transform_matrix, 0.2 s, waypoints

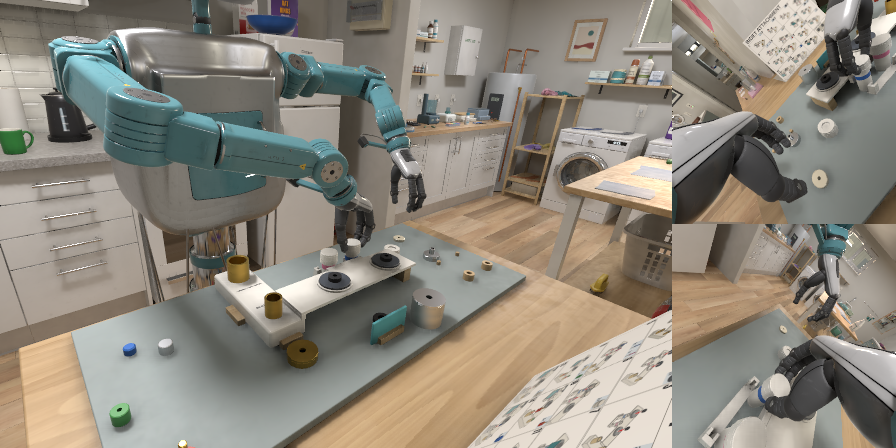R 430 109 91, 0 2 -100, 1 100 2, 30, tips 15 23 124, 24 69 125, 7 68 125. L 397 342 122, 2 0 -100, -97 26 -2, 52, tips 15 -13 124, 24 -80 125, 6 -80 126. Base. Camera 898 -439 436, -63 67 -39, 71 70 5
right matrix: -1.000 0.011 0.002 0.430 0.011 1.000 0.017 0.109 -0.001 0.017 -1.000 0.091; gripper: 0.030; thumb: 0.015 0.023 0.124; index: 0.024 0.069 0.125; middle: 0.007 0.068 0.125
left matrix: -0.258 -0.966 0.018 0.397 -0.966 0.258 -0.005 0.342 0.000 -0.018 -1.000 0.122; gripper: 0.052; thumb: 0.015 -0.013 0.124; index: 0.024 -0.080 0.125; middle: 0.006 -0.080 0.126
base: 0.000 0.000 0.000

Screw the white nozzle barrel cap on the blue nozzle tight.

right matrix: -0.952 0.305 0.003 0.429 0.305 0.952 0.020 0.108 0.004 0.020 -1.000 0.090; gripper: 0.016; thumb: 0.016 0.033 0.123; index: 0.023 0.064 0.124; middle: 0.006 0.063 0.124
left matrix: -0.258 -0.966 0.017 0.397 -0.966 0.258 -0.005 0.342 0.000 -0.017 -1.000 0.122; thumb: 0.016 -0.013 0.125
